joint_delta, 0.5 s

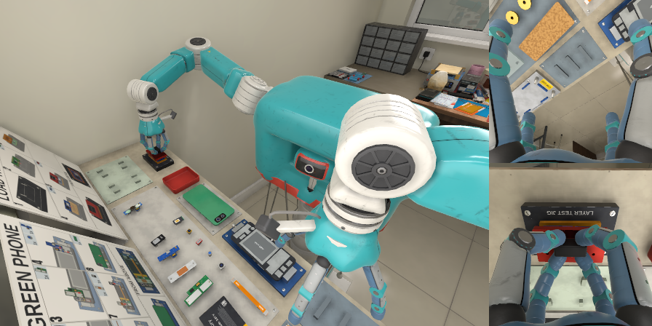R joints 112 124 -116 124 97 -78 -23, 289 -517 53, 1 0 -100, 75 66 1, 19, tips 0 -16 122, 16 0 122, 0 16 122, -15 0 122. L joints 114 60 -75 103 -62 97 -20, 416 167 238, 0 0 -100, 0 -100 0, 126, tips 0 73 123, 73 0 123, 0 -73 123, -73 0 123. Torso joints 318. Base. Camera 622 195 565, -59 -52 -62, -67 74 2

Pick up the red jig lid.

R490493490502489518500485t500510495i486499492m500486493r514499493 L500500500500500500500500 B500500500
